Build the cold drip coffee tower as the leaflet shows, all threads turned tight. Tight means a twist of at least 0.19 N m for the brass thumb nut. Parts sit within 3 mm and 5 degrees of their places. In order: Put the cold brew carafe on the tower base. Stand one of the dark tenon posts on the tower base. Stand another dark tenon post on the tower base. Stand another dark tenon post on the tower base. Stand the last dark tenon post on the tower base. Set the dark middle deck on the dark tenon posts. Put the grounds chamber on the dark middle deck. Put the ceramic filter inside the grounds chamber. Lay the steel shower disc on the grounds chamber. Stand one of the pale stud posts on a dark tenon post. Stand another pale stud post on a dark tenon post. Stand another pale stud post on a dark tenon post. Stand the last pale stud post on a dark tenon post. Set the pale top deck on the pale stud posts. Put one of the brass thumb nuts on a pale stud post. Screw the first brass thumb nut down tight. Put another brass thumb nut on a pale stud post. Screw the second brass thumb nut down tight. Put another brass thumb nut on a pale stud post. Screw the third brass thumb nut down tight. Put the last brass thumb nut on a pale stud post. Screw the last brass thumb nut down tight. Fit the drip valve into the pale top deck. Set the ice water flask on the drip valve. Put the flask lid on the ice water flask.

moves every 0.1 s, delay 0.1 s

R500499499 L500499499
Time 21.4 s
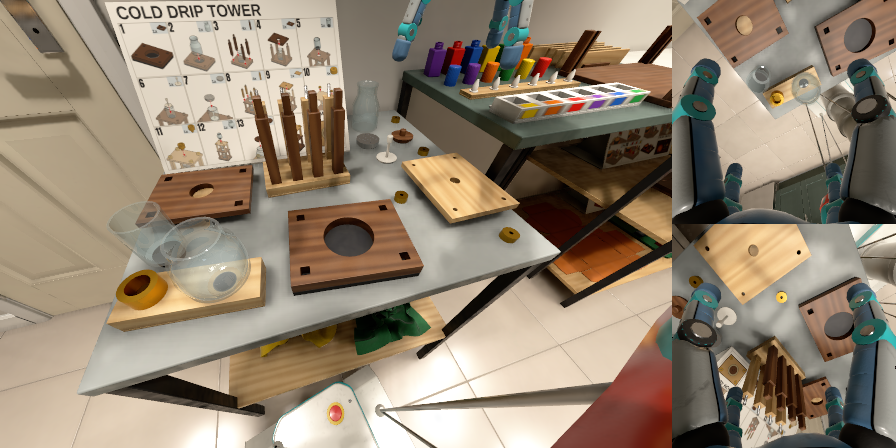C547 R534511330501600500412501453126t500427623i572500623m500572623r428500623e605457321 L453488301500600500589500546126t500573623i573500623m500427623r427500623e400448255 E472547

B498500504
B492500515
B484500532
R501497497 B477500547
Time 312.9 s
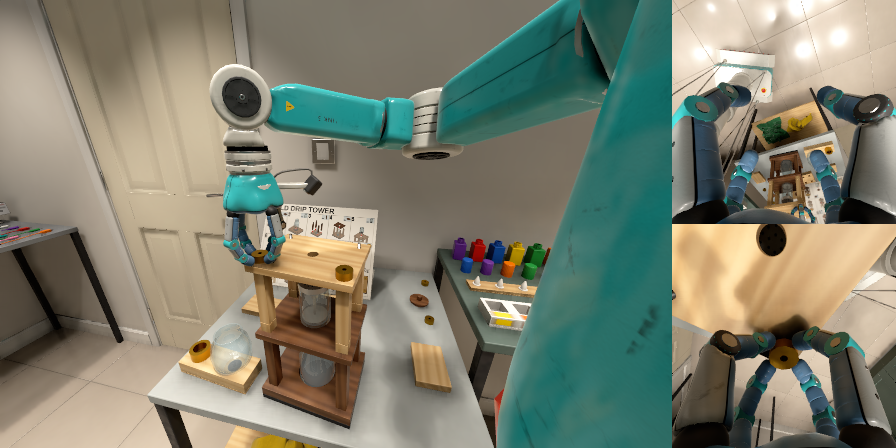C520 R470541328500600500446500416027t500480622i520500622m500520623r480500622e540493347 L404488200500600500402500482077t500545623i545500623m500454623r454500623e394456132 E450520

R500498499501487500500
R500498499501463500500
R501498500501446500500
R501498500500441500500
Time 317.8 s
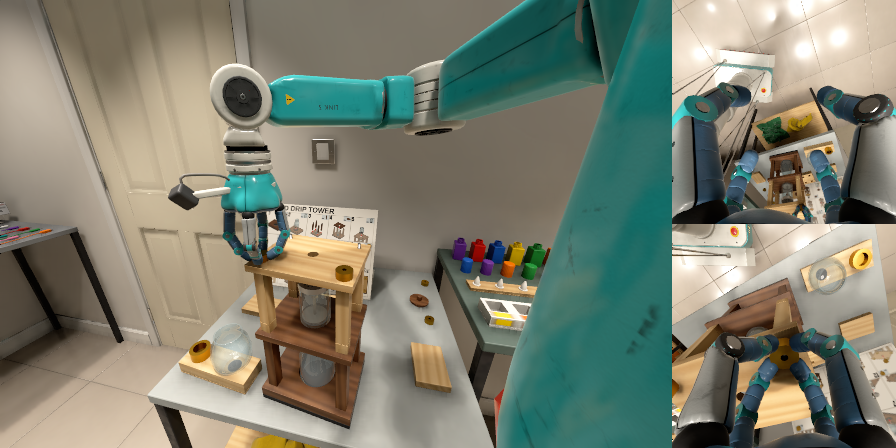C520 R470541328500600500500500600018t500485622i516500622m500516622r484500622e539483349 L404488200500600500402500482077t500545623i545500623m500454623r454500623e394456132 E450520

R501498499499559500500
R501498499500559500500
R501498499500559500500
R501498499500559501500
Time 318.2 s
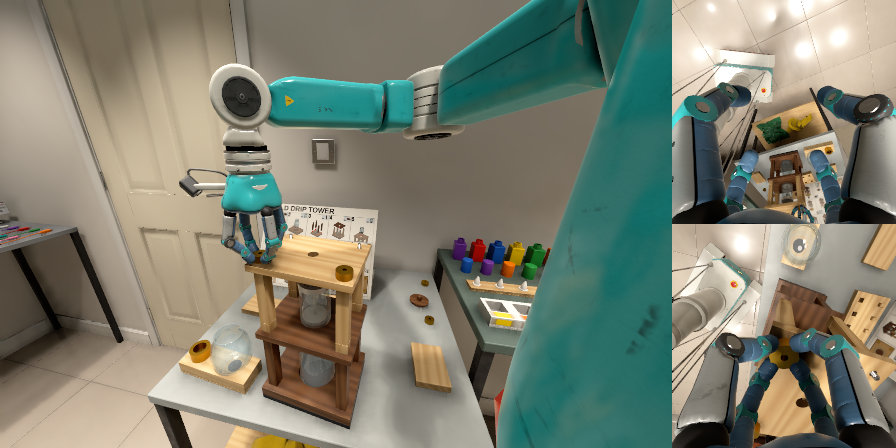C520 R470541328500600500577500564018t500485622i516500622m500516622r484500622e539485349 L404488200500600500402500482077t500545623i545500623m500454623r454500623e394456132 E450520

R501498500500559501500
R501498500500559500500
R500498499499559500500
R500498499499559500500
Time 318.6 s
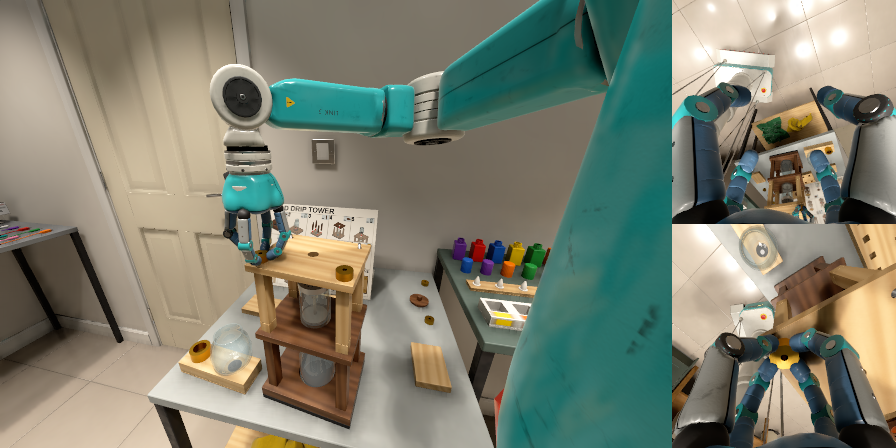C520 R470541328500600500598500482018t500485622i516500622m500516622r484500622e540487348 L404488200500600500402500482077t500545623i545500623m500454623r454500623e394456132 E450520

R501498499500558500500
R501498499500558500500
R501498499500559500500
R501498500499560500500
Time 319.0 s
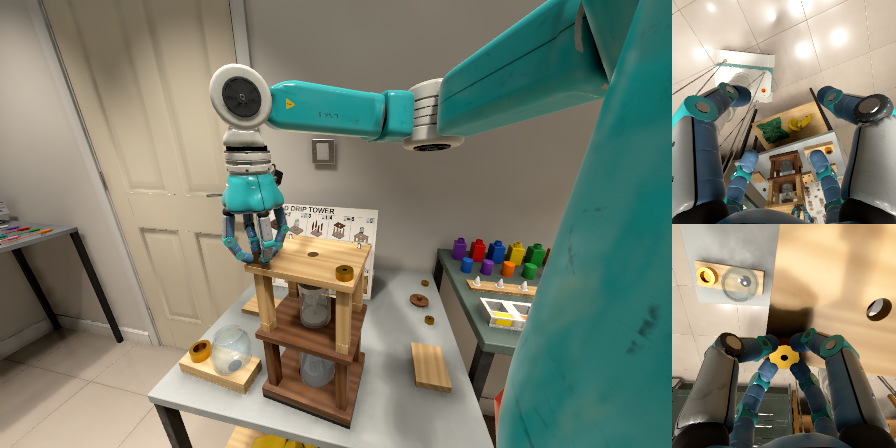C520 R470541328500600500550500414018t500485622i516500622m500516622r484500622e540490348 L404488200500600500402500482077t500545623i545500623m500454623r454500623e394456132 E450520

R500498500499559500500
R500498499500559500500
R501498499500546500500
R501498499500522500500
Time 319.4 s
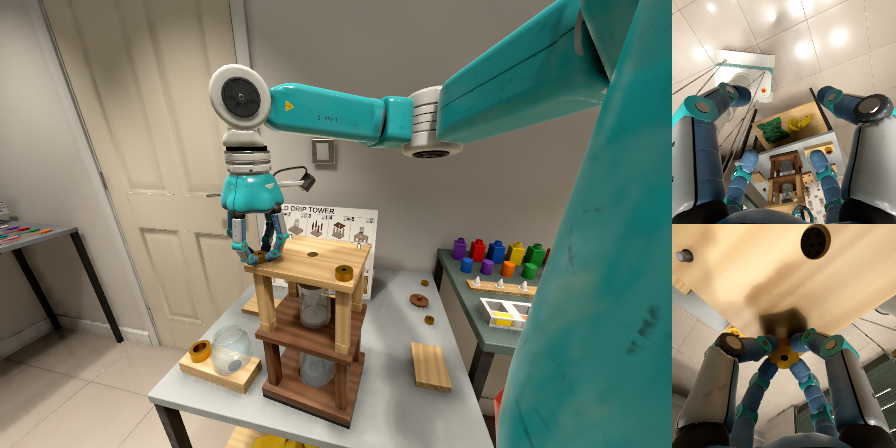C520 R470541328500600500468500405018t500485622i516500622m500516622r484500622e540492347 L404488200500600500402500482077t500545623i545500623m500454623r454500623e394456132 E450520

R501498499500506500500
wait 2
Rt500516491i475500485m500476486r525500485
Rt500501500i499500500m500499500r501500500
Rt500499500i501500500m500501500r499500500
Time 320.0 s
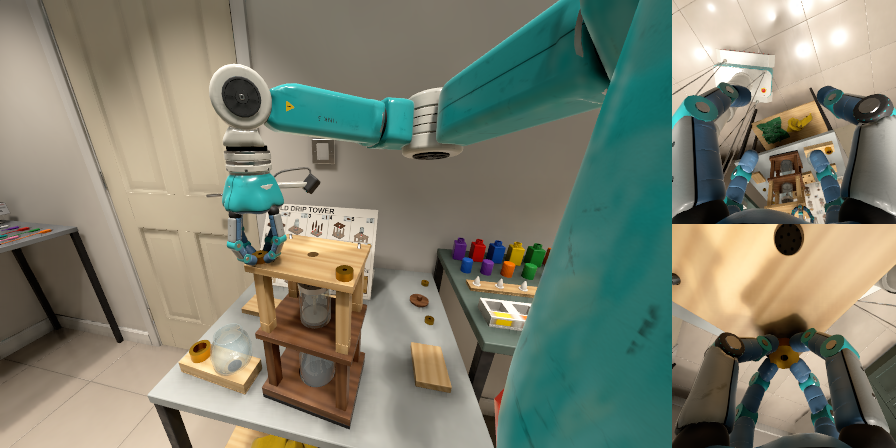C520 R470541328500600500457500410019t500484622i516500623m500517622r484500623e540493347 L404488200500600500402500482077t500545623i545500623m500454623r454500623e394456132 E450520

Rt500498500i502500500m500502500r498500500
Rt500497499i503500499m500503499r497500499
Rt500497499
Rr498500499
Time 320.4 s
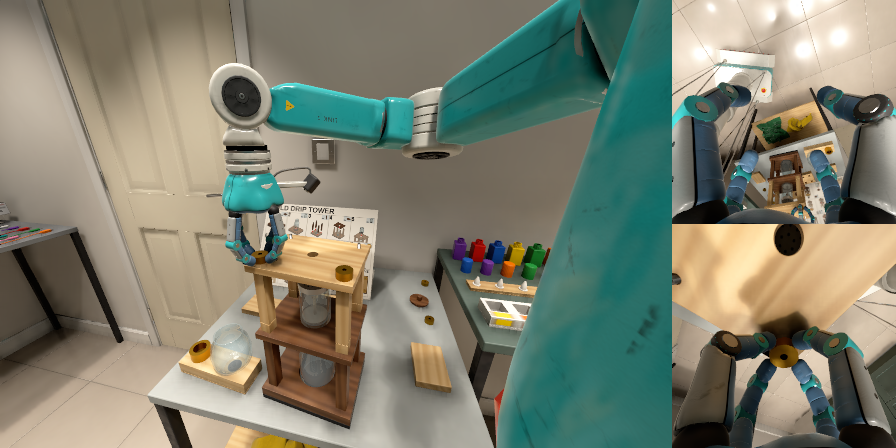C520 R470541328500600500457500410026t500481622i519500623m500520622r481500623e540493347 L404488200500600500402500482077t500545623i545500623m500454623r454500623e394456132 E450520

Ri503500500m500502500r497500500
R500499500500487500500t500498501m500502501
R500499500500464500500t500498501i503500500m500502501
R501499500501447500500t500498501m500502501r498500500
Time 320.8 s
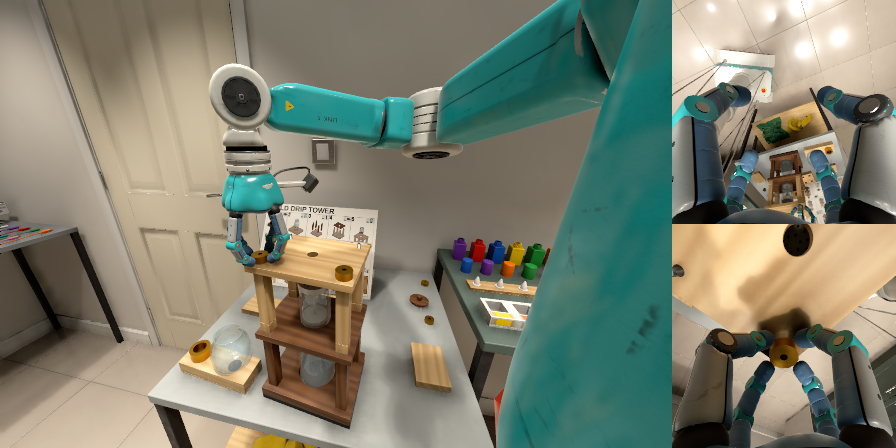C520 R470541328500600500471500404030t500478622i522500623m500522622r478500623e540493347 L404488200500600500402500482077t500545623i545500623m500454623r454500623e394456132 E450520

R501498499501442500500r499500501
R501498499500441500500i501500501
R500499500500441500500
R500499500501441500500
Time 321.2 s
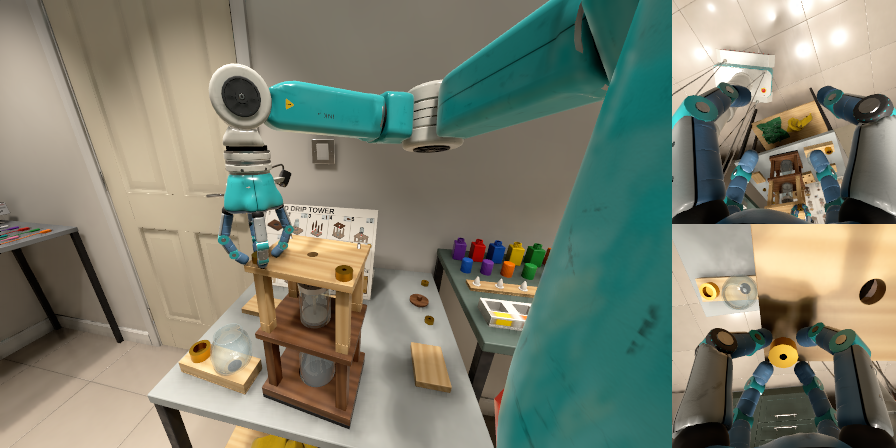C520 R470541328500600500553500415033t500477623i524500623m500523623r477500623e540490348 L404488200500600500402500482077t500545623i545500623m500454623r454500623e394456132 E450520

R501499499501441500500
R501498499500441500500
R501498500500441500500
R501498500500441500500
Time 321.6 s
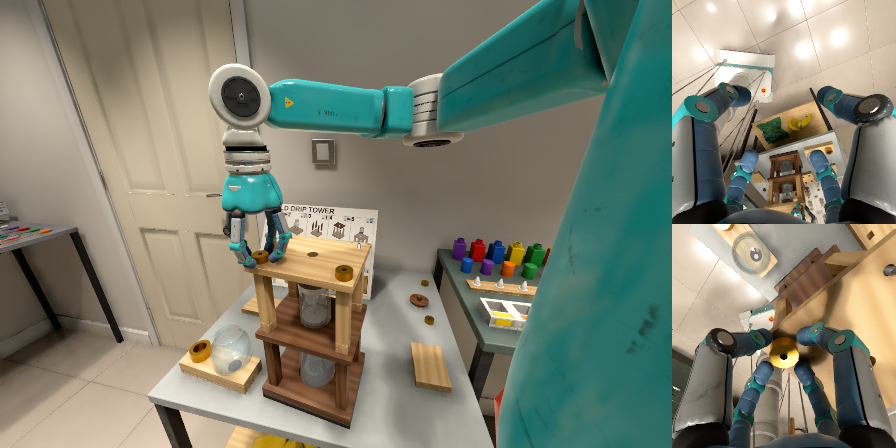C520 R470541328500600500599500487033t500477623i524500624m500523623r477500624e539488348 L404488200500600500402500482077t500545623i545500623m500454623r454500623e394456132 E450520

R501499499501442501500
R500499499501441501500
R500499500501441500500
R501498500500441499500
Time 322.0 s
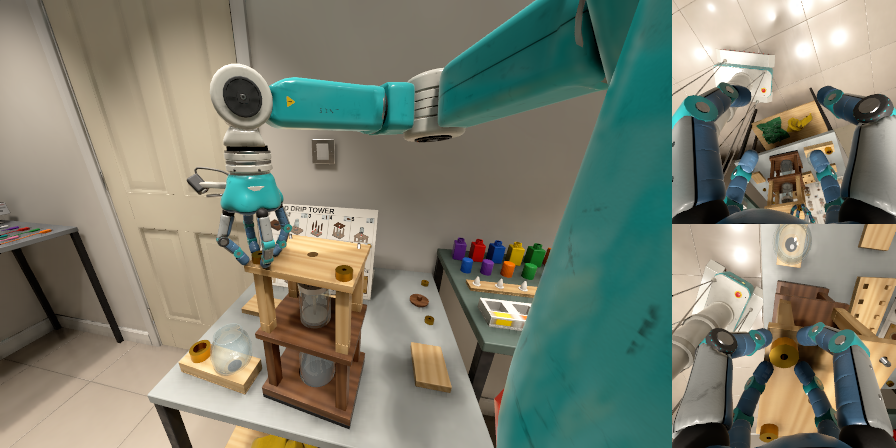C520 R470541328500600500574500567033t500477623i524500624m500523623r477500624e540486349 L404488200500600500402500482077t500545623i545500623m500454623r454500623e394456132 E450520

R501498500500441500500
R501499500500441500500
R501499499501441500500
R500499499501441500500
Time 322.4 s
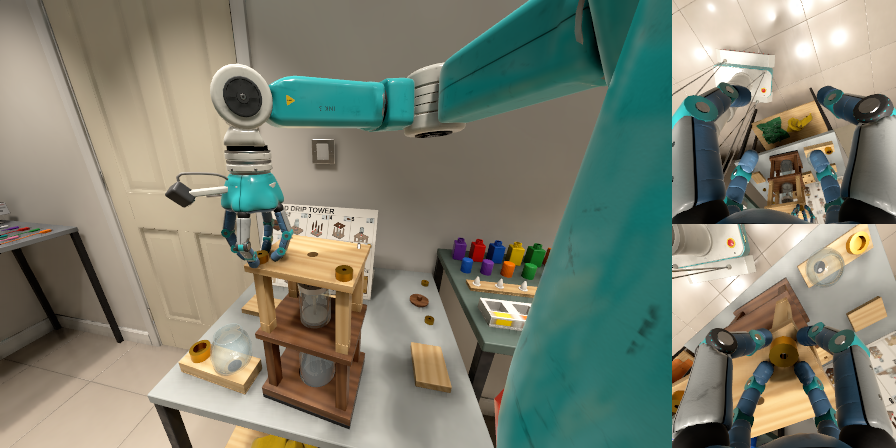C520 R471541328500600500496500600033t500477623i524500624m500523623r477500624e540484349 L404488200500600500402500482077t500545623i545500623m500454623r454500623e394456132 E450520

R500498499501441500500
R500498500500441500500
R501499500500442500500
R501499500501441500500
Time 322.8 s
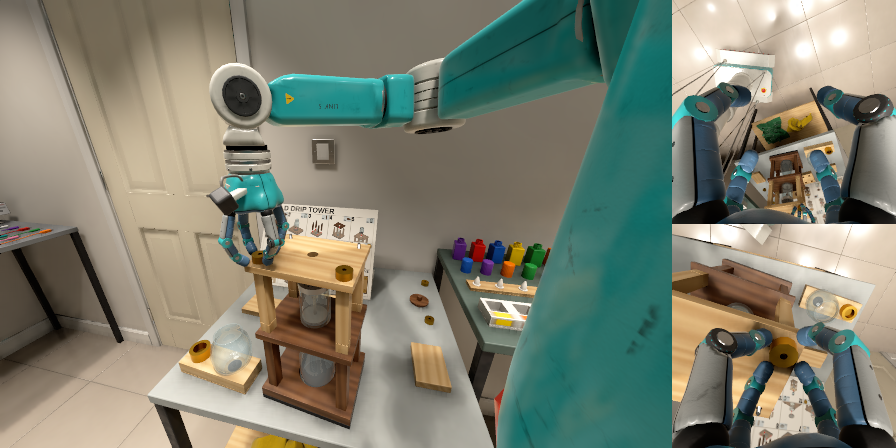C520 R470541328500600500421500561033t500477623i524500624m500523623r477500624e539483349 L404488200500600500402500482077t500545623i545500623m500454623r454500623e394456132 E450520

R501499499501441500500
R500499499501454500500
R500498500500478500500
R501498500500494500500
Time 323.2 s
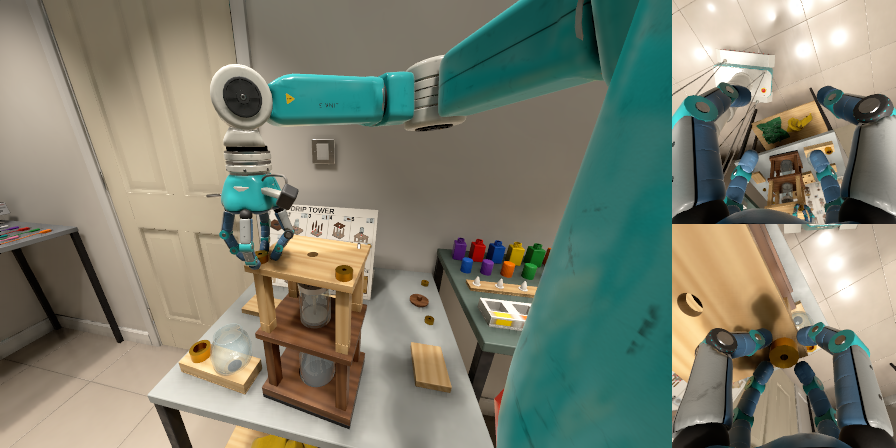C520 R470541328500600500400500493033t500477623i524500624m500523623r477500624e539482349 L404488200500600500402500482077t500545623i545500623m500454623r454500623e394456132 E450520

hold
hold
Rt500504500i494500499m500496500r506500499
hold
Rt500504501i494500500r506500500
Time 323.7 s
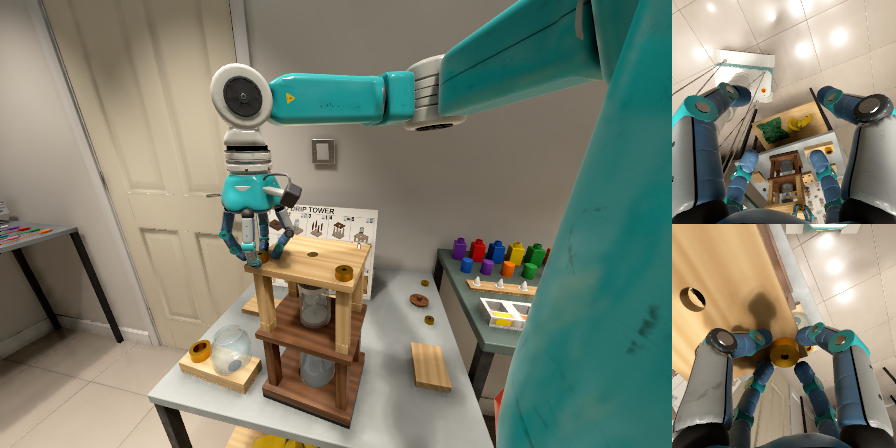C520 R470541328500600500400500492032t500478623i523500623m500523623r477500623e539482349 L404488200500600500402500482077t500545623i545500623m500454623r454500623e394456132 E450520

Rt500504500i495500500m500495500r505500500
Rt500505500i495500500r504500500
Rt500506500i500500499m500495500r500500499
Rt500507497i489500495m500490496r511500495
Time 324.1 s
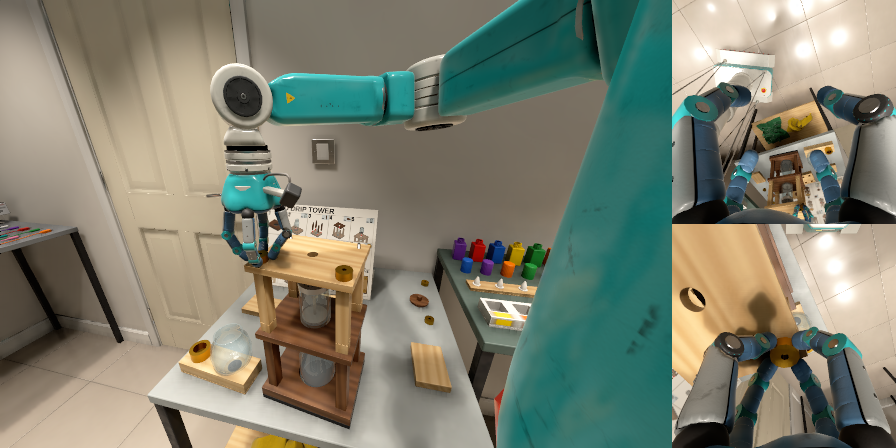C520 R470541328500600500400500492023t500482623i518500624m500519623r482500624e539482349 L404488200500600500402500482077t500545623i545500623m500454623r454500623e394456132 E450520

Rt500519488i472500482m500473482r529500482
Rt500529477i460500466m500461465r540500466
Rt500531475i458500461m500459461r541500461
R500498499500513500500t500530476i459500462m500460463
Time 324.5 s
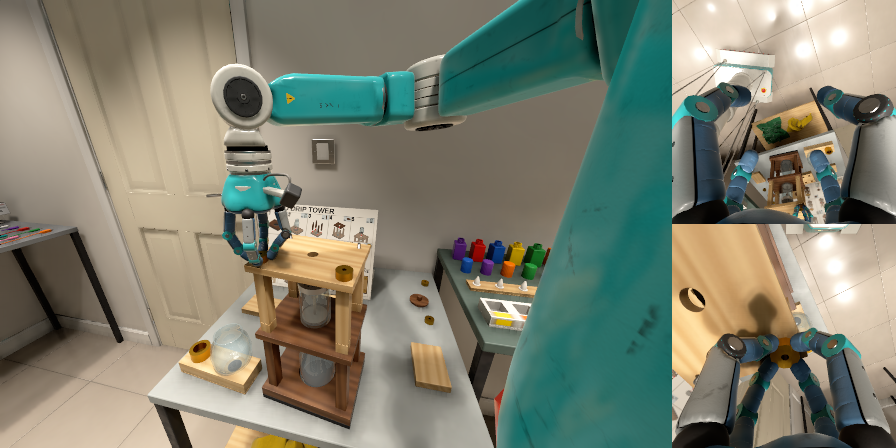C520 R471541328500600500400500492019t500485623i517500622m500517622r484500622e539482349 L404488200500600500402500482077t500545623i545500623m500454623r454500623e394456132 E450520

R500498499500536500500i459500463r540500462
R500498500500552500500t500529477e499499500
R500498500499557500500r540500463
R501498500499559501500
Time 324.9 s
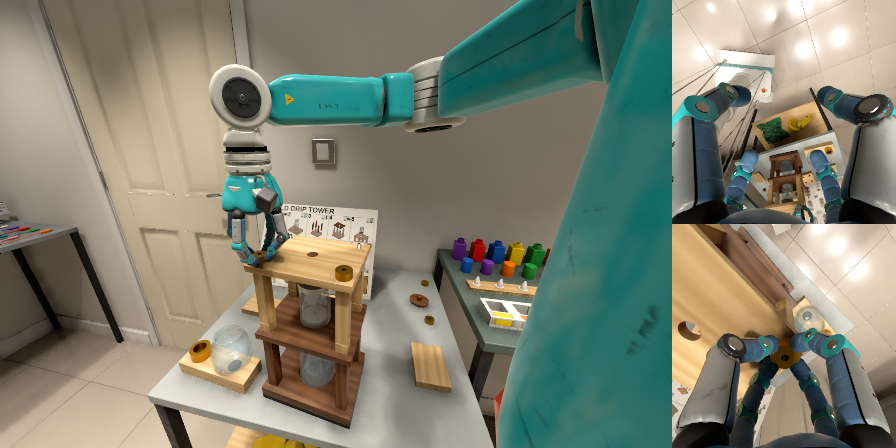C520 R470541328500600500407500536018t500485622i516500622m500517622r485500622e539482349 L404488200500600500402500482077t500545623i545500623m500454623r454500623e394456132 E450520

R501498499500559501500
R501498499500559500500
R500498499499559500500
R500498500499559500500
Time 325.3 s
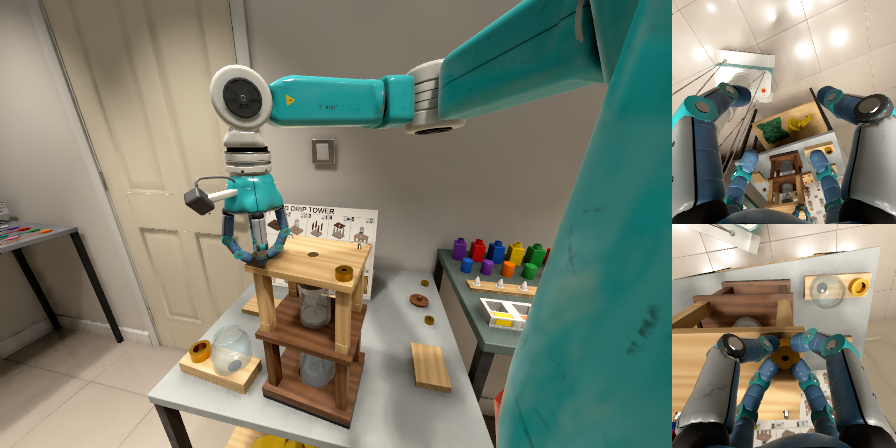C520 R470541328500600500467500594018t500485622i516500622m500517622r485500622e539483349 L404489200500600500402500482077t500545623i545500623m500454623r454500623e394456132 E450520

R501498500500559500500
R501498499500559500500
R501498499500559501500
R501498499500559501500
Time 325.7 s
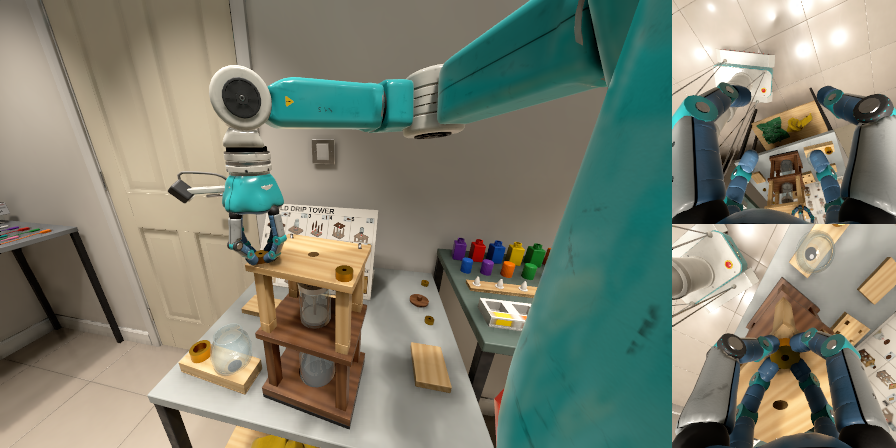C520 R470541328500600500551500586018t500485622i516500622m500517622r485500622e539485349 L404489200500600500402500482077t500545623i545500623m500454623r454500623e394456132 E450520

R501498499499559500500
R500498499499559500500
R501498500500559500500
R501498499500558500500
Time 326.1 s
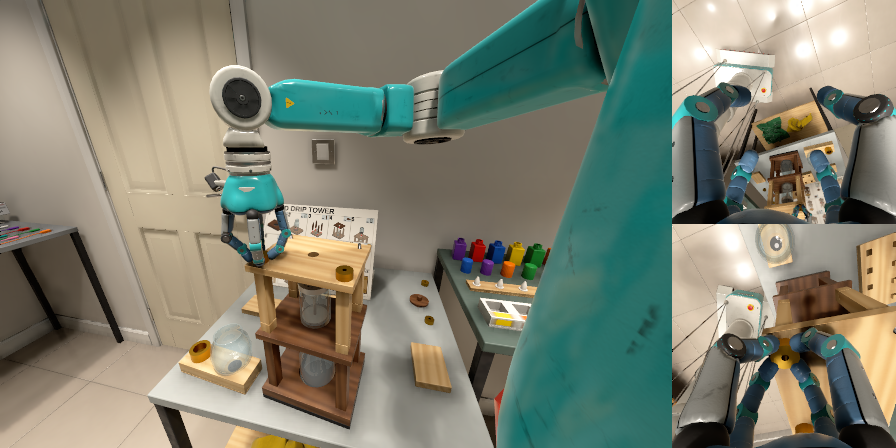C520 R470541328500600500599500516018t500485622i516500622m500517622r485500622e539487348 L404489200500600500402500482077t500545623i545500623m500454623r454500623e394456132 E450520

R501498499500559500500
R501498499500559500500
R501498499500559501500
R501498499499559501500
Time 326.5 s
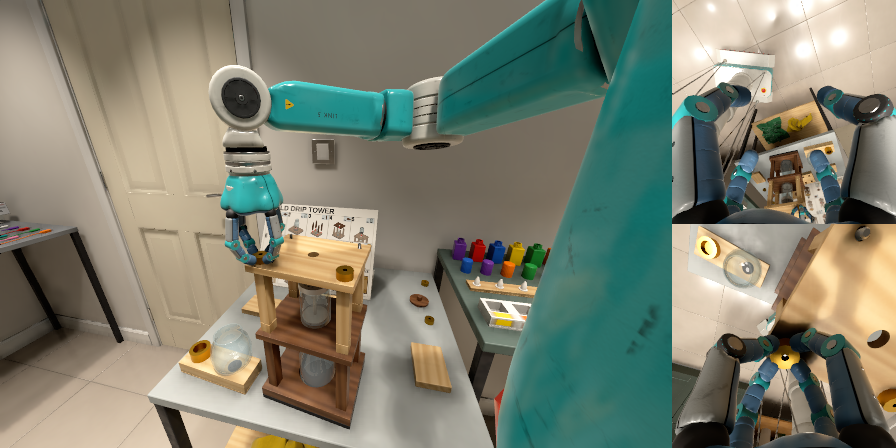C520 R470541328500600500576500435018t500485622i516500622m500517622r485500622e540489348 L404489200500600500402500482077t500545623i545500623m500454623r454500623e394456132 E450520

R501498499499559500500
R501498500499560500500e498502499
R501498499500559500500
R501498499500546500500
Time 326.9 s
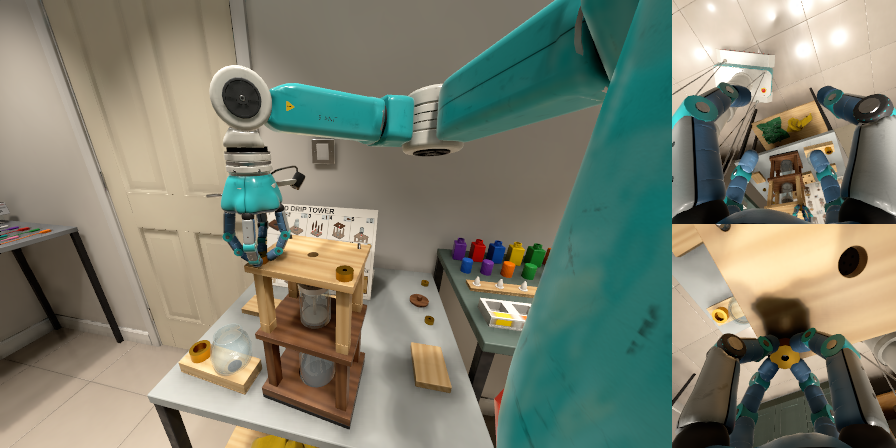C520 R470541328500600500499500400018t500485622i516500622m500517622r485500622e540491348 L404489200500600500402500482077t500545623i545500623m500454623r454500623e394456132 E450520

R500498499500522500500
R500498500500506500500
hold
hold
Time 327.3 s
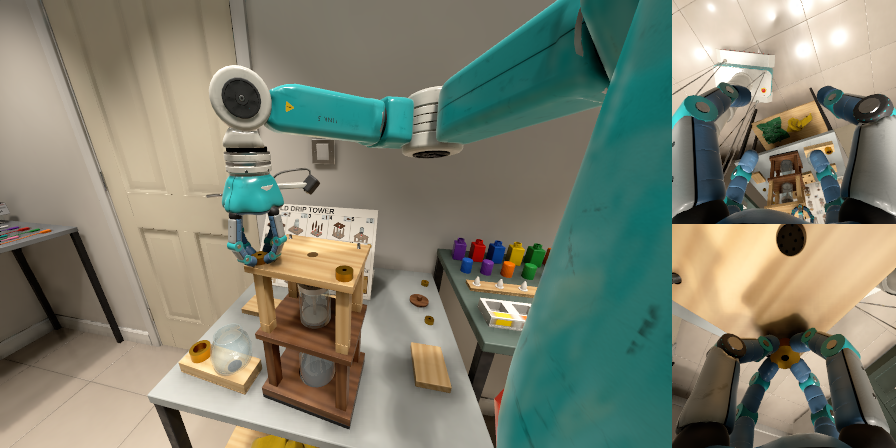C520 R470541328500600500458500409018t500485622i516500622m500517622r485500622e540492348 L404489200500600500402500482077t500545623i545500623m500454623r454500623e394456132 E450520

Rt500516490i475501485m500475485r524501485
Rt500501500i499500500m500499500r501500500
Rt500499500i501500500m500501500r499500500
Rt500498500i502500500m500502500r498500500
Rt500497499i503500499m500503499r497500499
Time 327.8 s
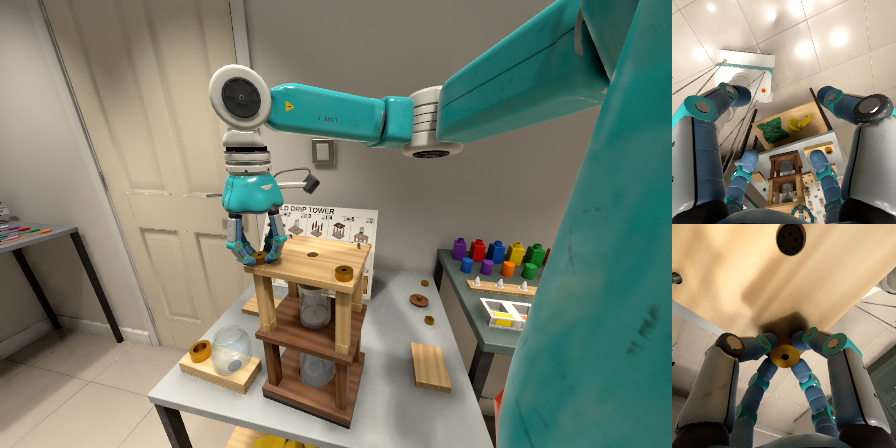C520 R470541328500600500458500409023t500483623i519500623m500519623r482500623e540492348 L404489200500600500402500482077t500545623i545500623m500454623r454500623e394456132 E450520

Rt500495500i504500500m500504500r495500500
Rt500495500i505500500m500505500r495500500
Ri503500501m500503501
hold
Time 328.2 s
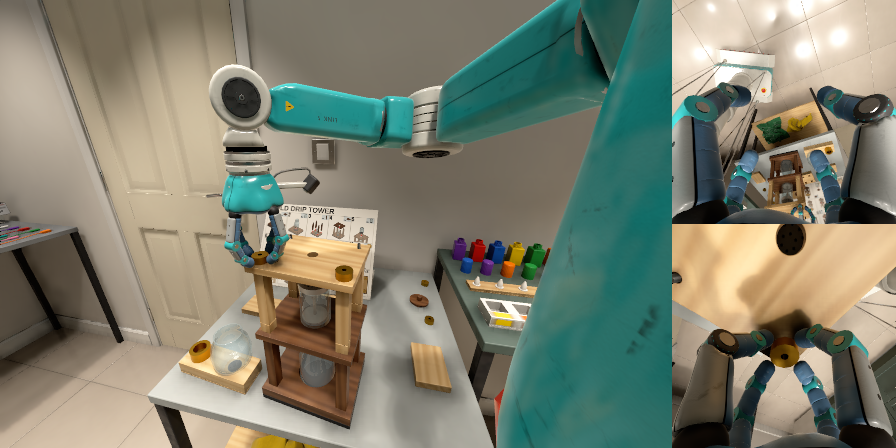C520 R470541328500600500458500409032t500478623i523500623m500523623r478500623e540492348 L404489200500600500402500482077t500545623i545500623m500454623r454500623e394456132 E450520

hold
R501499499500487500500
R501499499500464500500
R501499500501447500500
R501499500501442500500
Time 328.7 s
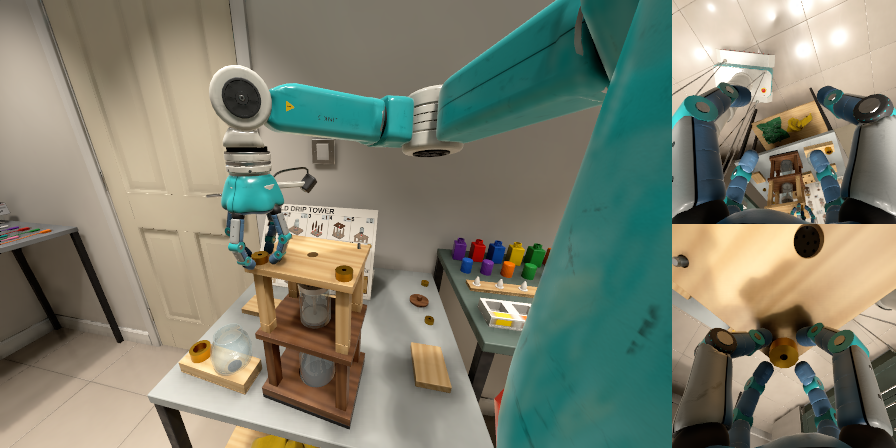C520 R470541328500600500481500402034t500477623i524500623m500524623r477500623e540492348 L404489200500600500402500482077t500545623i545500623m500454623r454500623e394456132 E450520

R501499499500441500500
R500498499500441500500
R500498500501441500500
R501498500501441500500
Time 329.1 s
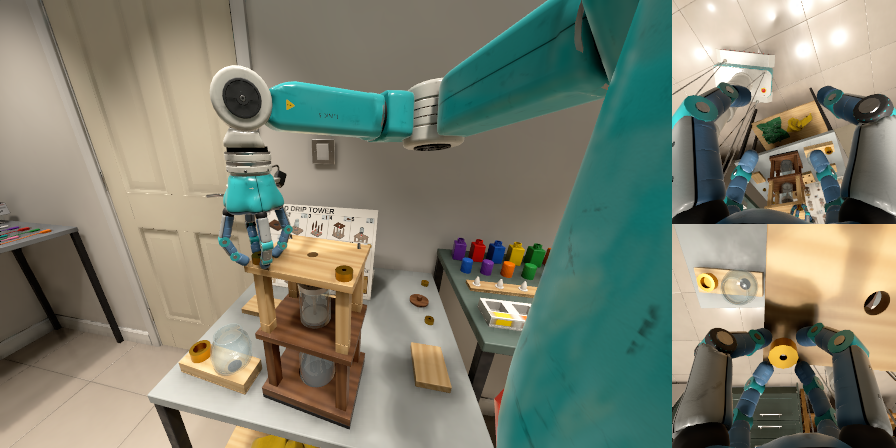C520 R470541328500600500563500422034t500477623i524500623m500524623r477500623e540489348 L404489200500600500402500482077t500545623i545500623m500454623r454500623e394456132 E450520

R501499499500442500500
R501499499500441500500
R500499500501441500500
R500498500501441500500
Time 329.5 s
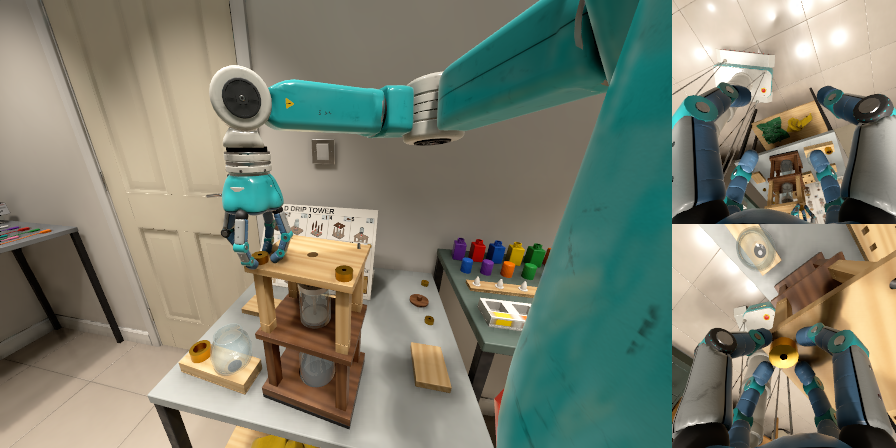C520 R470541328500600500600500498034t500477623i524500623m500524623r477500623e539487349 L404489200500600500402500482077t500545623i545500623m500454623r454500623e394456132 E450520

R501498500500441500500
R501498500500441500500
R501499499501441500500
R501499499501441500500
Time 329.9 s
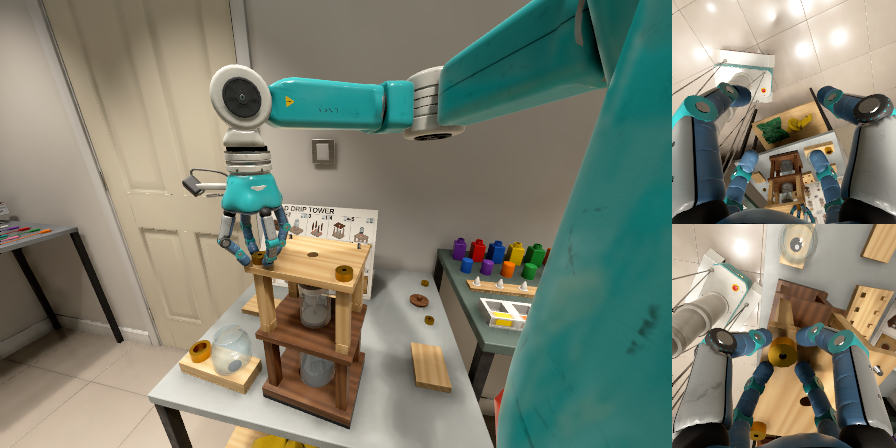C520 R470541328500600500566500575034t500477623i524500623m500524623r477500623e539485349 L404489200500600500402500482077t500545623i545500623m500454623r454500623e394456132 E450520

R500499499500441500500
R500499500500442500500
R501499500500441500500
R501498499501441500500
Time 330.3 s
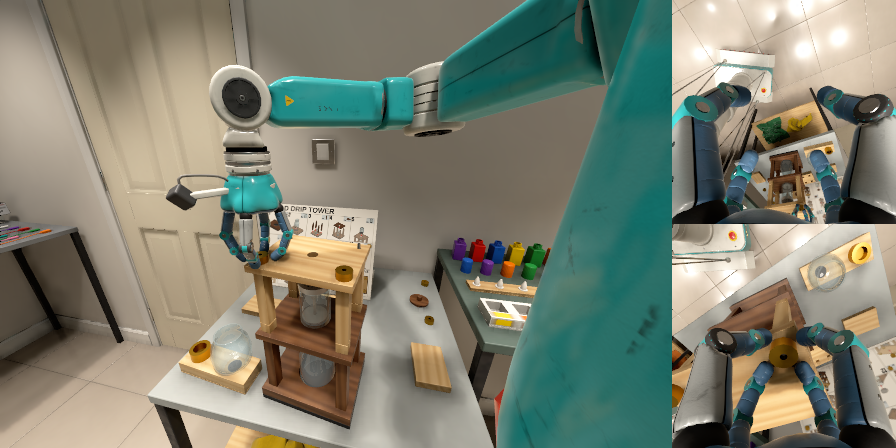C520 R470541328500600500486500599034t500477623i524500623m500524623r477500623e539484349 L404489200500600500402500482077t500545623i545500623m500454623r454500623e394456132 E450520

R501498499501442500500
R500499500500442500500
R500499500500441500500
R501499500501441500500
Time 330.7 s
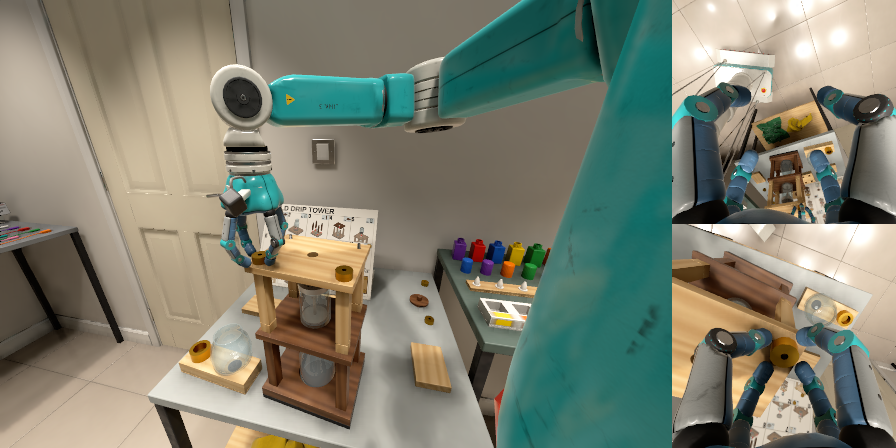C520 R470541328500600500415500553034t500477623i524500623m500524623r477500623e539482349 L404489200500600500402500482077t500545623i545500623m500454623r454500623e394456132 E450520

R501498499501454500500
R501498499500477500500
hold
R500499500
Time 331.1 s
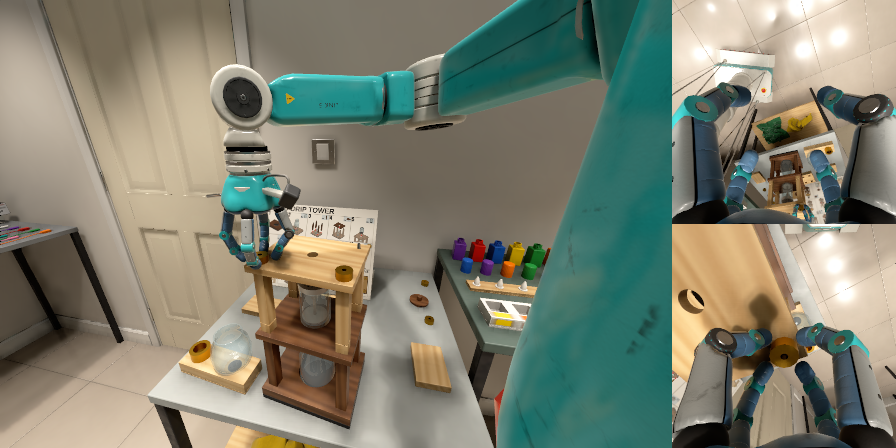C520 R470541328500600500400500492034t500477623i524500623m500524623r477500623e539481349 L404489200500600500402500482077t500545623i545500623m500454623r454500623e394456132 E450520

R500499500
Rt500504501i494500500m500494500r504500501
hold
Rt500505500r505500500
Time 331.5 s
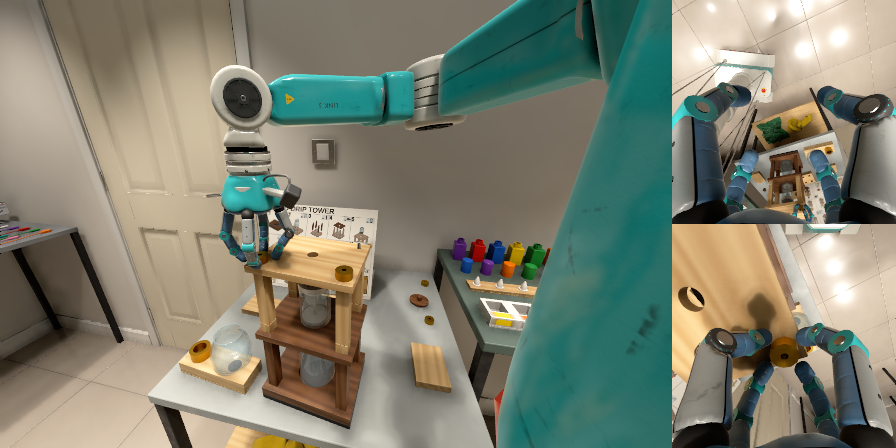C520 R470541328500600500400500491032t500477623i523500624m500523624r477500623e539481349 L404489200500600500402500482077t500545623i545500623m500454623r454500623e394456132 E450520

Rt500506500i494500500m500494500r506500500
Rt500506500i494500500m500494500r506500500
Rt500500499i499500499m500499499r506500499
Rt500513493i480500489m500481489r519500490
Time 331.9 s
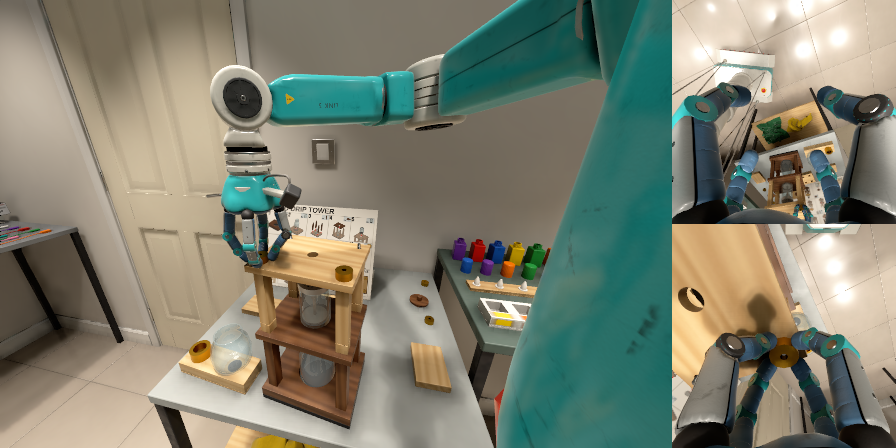C520 R470541328500600500400500492022t500482624i518500624m500518624r482500624e539481349 L404489200500600500402500482077t500545623i545500623m500454623r454500623e394456132 E450520

Rt500525483i465500473m500465473r534500474
Rt500527482i463500470m500463471r536500471
Rt500524485i466500475m500467476r532500476
R501498499500513500500t500523485
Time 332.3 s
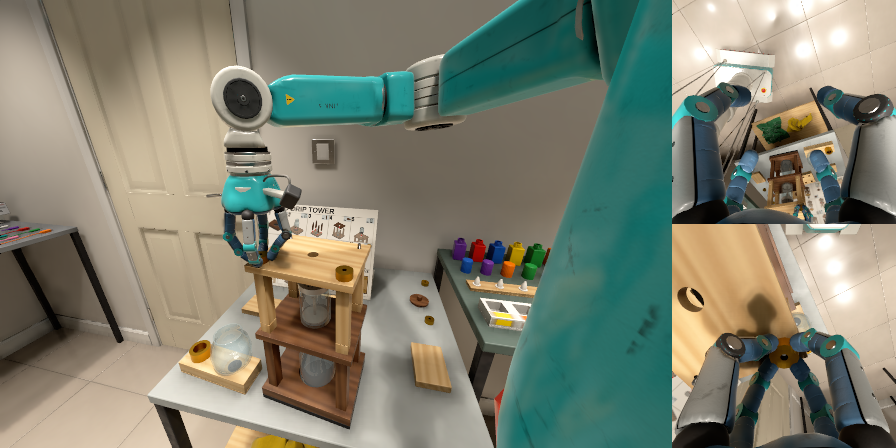C520 R470541328500600500400500492019t500484623i516500623m500516623r484500623e539482349 L404489200500600500402500482077t500545623i545500623m500454623r454500623e394456132 E450520

R501498499500536500500
R500498499500553500500
R500498500500558500500
R501498500500559500500
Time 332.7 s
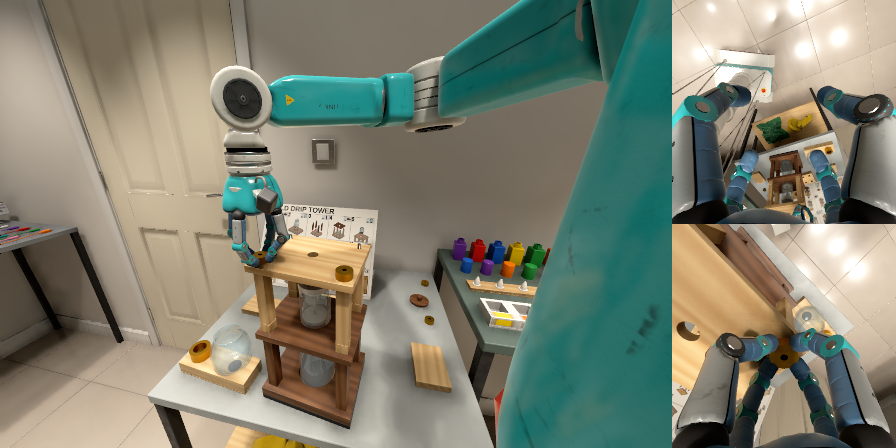C520 R470541328500600500407500536019t500484623i516500623m500516623r484500623e539482349 L404489200500600500402500482077t500545623i545500623m500454623r454500623e394456132 E450520

R501498499499559501500
R501498499499559501500e501500500
R501498500499559500500
R500498500500559500500
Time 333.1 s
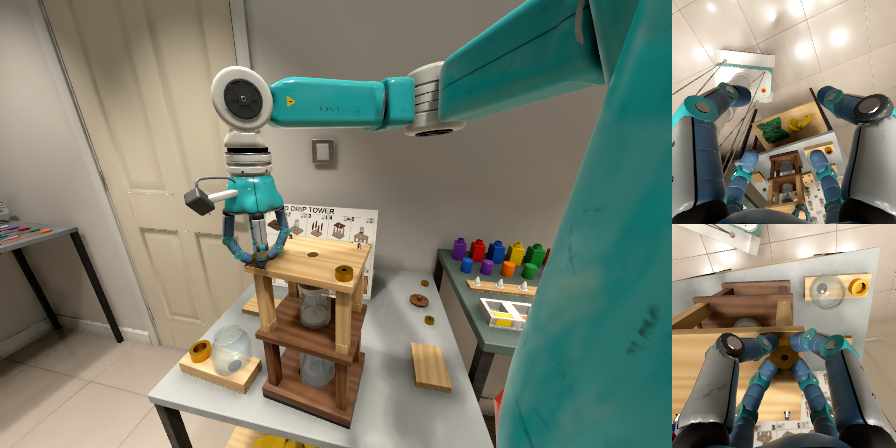C520 R470541328500600500468500595019t500484622i516500623m500516623r484500623e540484349 L404489200500600500402500482077t500545623i545500623m500454623r454500623e394456132 E450520

R500498499500558500500
R501498499499559500500
R501498499499559500500
R500498499500559500500
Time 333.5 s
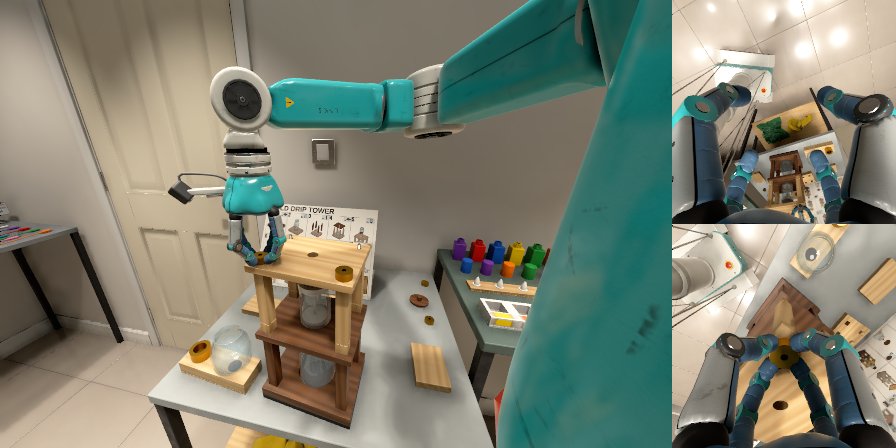C520 R470542328500600500551500586019t500484622i516500623m500516623r484500623e540485349 L404489200500600500402500482077t500545623i545500623m500454623r454500623e394456132 E450520

R500498499500559500500
R501498499500558501500
R501498500500558500500
R501498500499559500500
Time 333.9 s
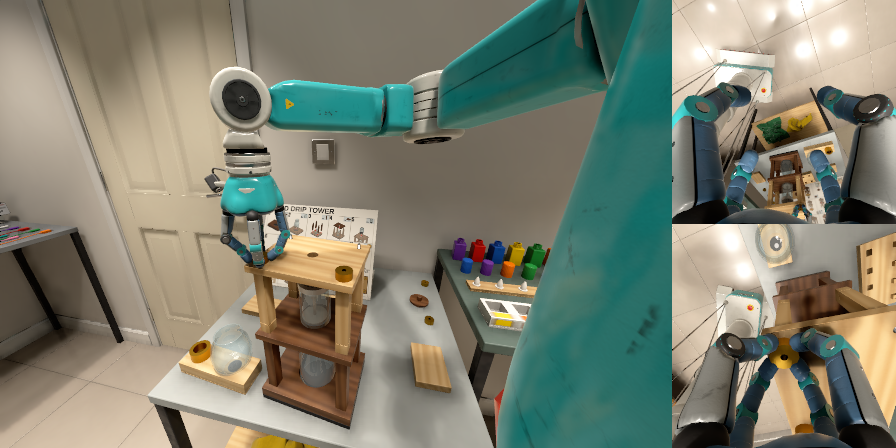C520 R470542328500600500599500516019t500484622i516500623m500516623r484500623e540487349 L404489200500600500402500482077t500545623i545500623m500454623r454500623e394456132 E450520

R500498499499559500500
R501498499500559500500
R501498499500559500500
R501498499500559500500
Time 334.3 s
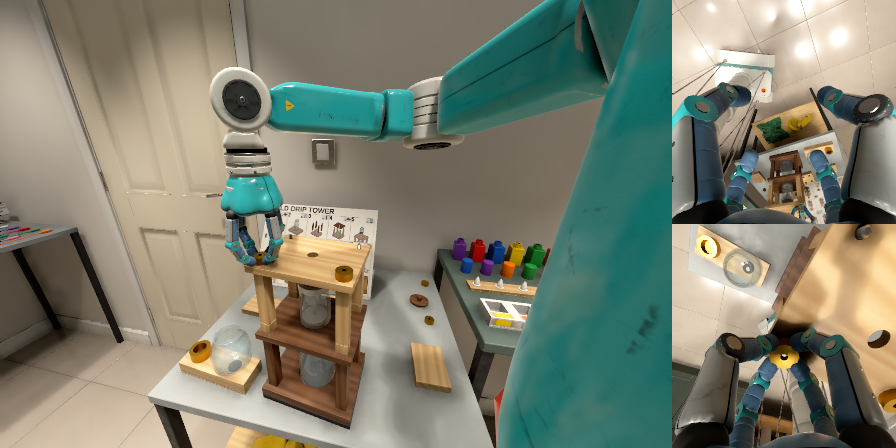C520 R470542328500600500576500435019t500484622i516500623m500516623r484500623e540489348 L404489200500600500402500482077t500545623i545500623m500454623r454500623e394456132 E450520

R501498499500559500500
R501498500500559500500
R500498500499559500500
R500498499499546500500
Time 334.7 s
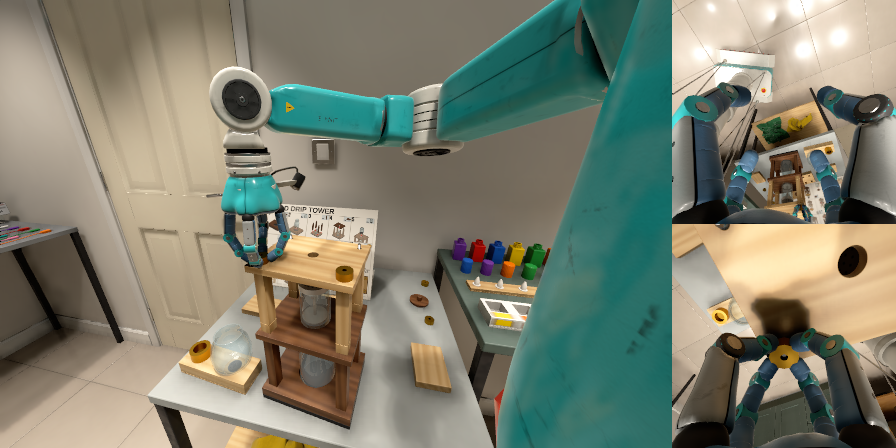C520 R470542328500600500499500400019t500484622i516500623m500516623r484500623e540492348 L404489200500600500402500482077t500545623i545500623m500454623r454500623e394456132 E450520

R501498499500522500500
R501498499501506500500
hold
hold
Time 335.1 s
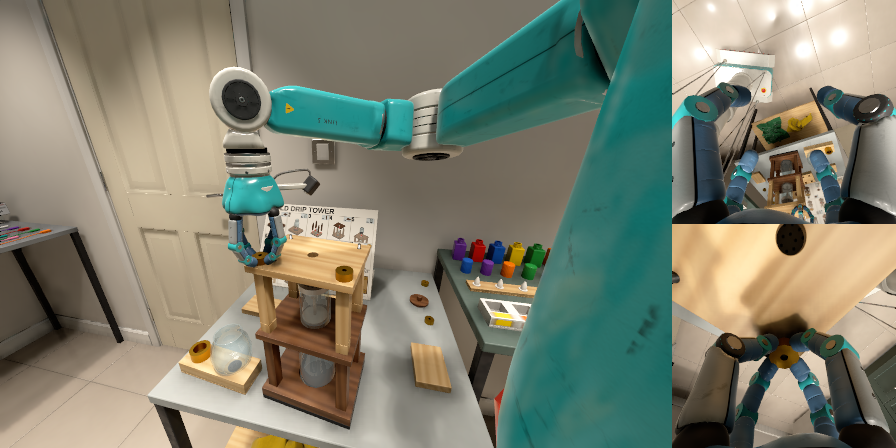C520 R470542328500600500458500409019t500484622i516500623m500516623r484500623e540493347 L404489200500600500402500482077t500545623i545500623m500454623r454500623e394456132 E450520

Rt500512494i481500490m501482491r518500490
Rt500501500i499500500m500499500r501500500
Rt500498500i501500500m500501500r499500500
Rt500497500i502500500m500502500r498500500
Rt500497499i503500499m500503499r497500499
Rt500495499i505500499m500505499r494500499
